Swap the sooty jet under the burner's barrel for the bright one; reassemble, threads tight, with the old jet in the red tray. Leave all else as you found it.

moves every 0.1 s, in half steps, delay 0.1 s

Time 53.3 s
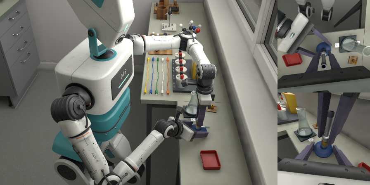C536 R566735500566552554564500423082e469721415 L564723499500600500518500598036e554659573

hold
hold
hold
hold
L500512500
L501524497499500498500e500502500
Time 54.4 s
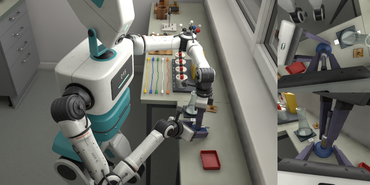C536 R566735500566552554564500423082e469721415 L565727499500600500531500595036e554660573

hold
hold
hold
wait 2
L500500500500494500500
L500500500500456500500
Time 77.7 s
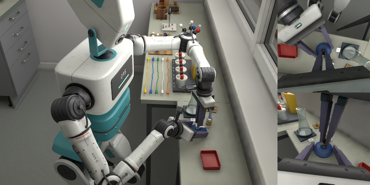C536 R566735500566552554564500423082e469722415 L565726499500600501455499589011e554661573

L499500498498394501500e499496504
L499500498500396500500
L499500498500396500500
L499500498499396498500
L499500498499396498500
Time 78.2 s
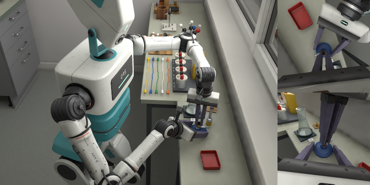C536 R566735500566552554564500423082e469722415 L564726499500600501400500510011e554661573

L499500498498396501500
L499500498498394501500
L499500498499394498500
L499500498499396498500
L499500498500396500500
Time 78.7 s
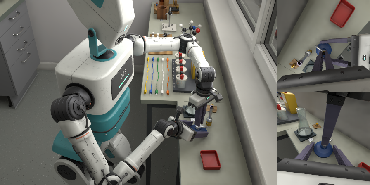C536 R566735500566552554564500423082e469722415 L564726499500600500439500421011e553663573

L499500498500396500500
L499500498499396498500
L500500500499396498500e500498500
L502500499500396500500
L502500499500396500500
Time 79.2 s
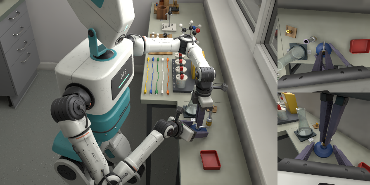C536 R566735500566552554564500423082e469721415 L564726499500600500533500406011e553663573

L500500500499396498500
L500500500499396498500
L500500500500394500500
L500500500500402500511
L500500500500438500500
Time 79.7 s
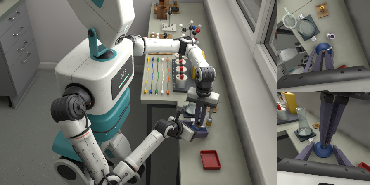C536 R566735500566552554564500423082e469721415 L564726499500600500594500467011e553665573

L500500500500476500500
hold
hold
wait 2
L500500500500544500500
L500500500500588500500
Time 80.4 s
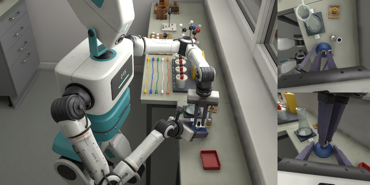C536 R566735500566552554564500423082e469721415 L564726499500600500599500486022e553666573

L500500500500604500500e502486499
L500500500500606500500
L500500500500604500500
L500500500500604500500
L500500500500606500500
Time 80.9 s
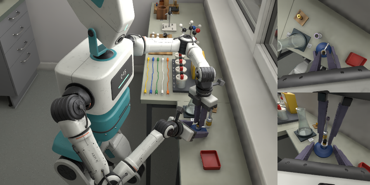C536 R566735500566552554564500423082e469721415 L564726499500600500538500408022e553664573

L500500500500604500500
L500500500500604500500
L500500500500606500500
L500500500500606500500
L500500500500604500500
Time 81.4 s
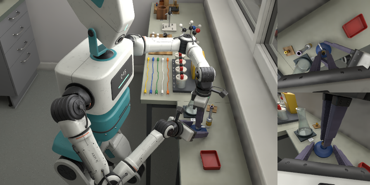C536 R566735500566552554564500423082e469721415 L564726498500600500442500419022e554663573

L500500500500604500500
L501500502500604500500
L501500502500604500500e501488502
L500500500501604502500
L499500498501606502500
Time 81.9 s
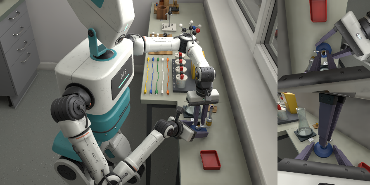C536 R566735500566552554564500423082e469721415 L564726499500600500400500505022e554661573

L500500500500606500500
L500500500500604500500
L500500500500604500500
L500500500500604500500
L500500500500606500500
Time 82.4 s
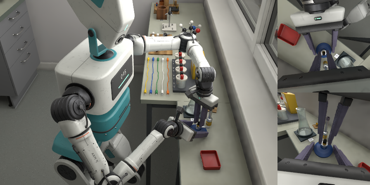C536 R566735500566552554564500423082e469721415 L564726499500600500451500587022e554660573

L500500500500606500500
L500500500500604500500
L500500500500604500500
L500500500500598500500
L500500500500560500500e501488497
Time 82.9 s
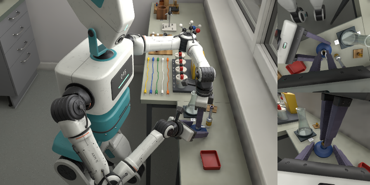C536 R566735500566552554564500423082e469721415 L564726499500600500538500592022e554660573

L500500500500520500500
hold
L500500500500500500478
hold
hold
hold
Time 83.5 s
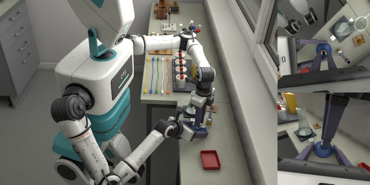C536 R566735500566552554564500423082e469722415 L564726499500600500562500579014e554659573

hold
hold
L499500498500492500500
L499500498500456500500
L499500498500418500500
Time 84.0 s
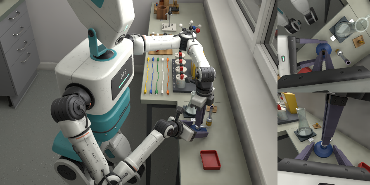C536 R566735500566552554564500423082e469722415 L565726499500600500550499587011e554659573

L499500498500402500500
L499500498498398501500
L499500498498398501500
L499500498500398500500
L499500498500398500500
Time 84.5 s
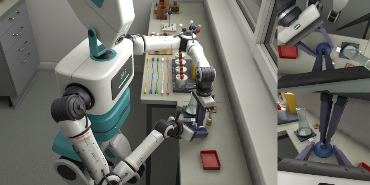C536 R566735500566552554564500423082e469722415 L565726499500600501458499591011e554660573

L499500498500398500500
L499500498500398500500
L499500498499398498500
L499500498497396499500
L499500498498396501500e500496500
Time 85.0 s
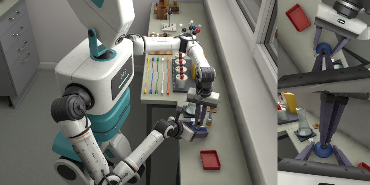C536 R566735500566552554564500423082e469722415 L564726499500600500401500517011e554662573

L499500498500398500500
L499500498499400498500
L499500498499398498500
L501500497500398500500
L501500497500400500500
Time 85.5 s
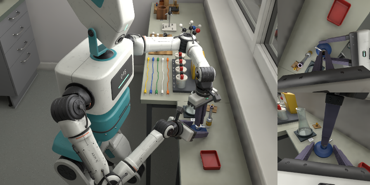C536 R566735500566552554564500423082e469721415 L564726499500600501431500428011e554662573

L501500497499398498500
L501500497499398498500
L501500497499400498500
L502500499499400498500
L502500499500398500500
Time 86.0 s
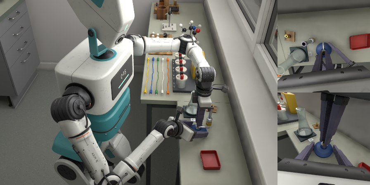C536 R566735500566552554564500423082e469721415 L564726499500600500520500402011e553664573

L502500499500398500500e500500500
L500500500499398498500
L500500500499398498500
L500498500500406500500
L500496500500442500500
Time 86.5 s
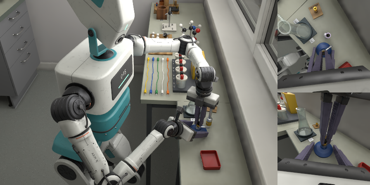C536 R566735500566552554564500423082e469721415 L564726499500600500592500460011e553665573

L500494500
L500494500
hold
hold
hold
L500490500
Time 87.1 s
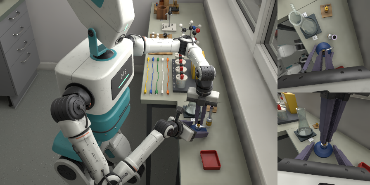C536 R566735500566552554564500423082e469721415 L564725499500600500595500468011e553665573

L501480497501502502500
L502474480501516502500
L504474461500530500500
L509476436499536498500
L512482419499538498500
